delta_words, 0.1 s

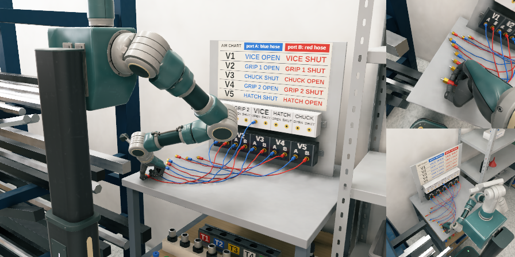R -180 567 1350, -23 96 17, 62 1 78, 2, tips 18 33 106, 19 58 108, 7 43 74, -10 40 66, -21 39 59. Base. Camera 562, 0 26 97, 100 0 0

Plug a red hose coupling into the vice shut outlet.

R left 1 down 2 near 1 tipaway 0 close 2t501504497i501496497m500500498r500500498l500500498 B500500500
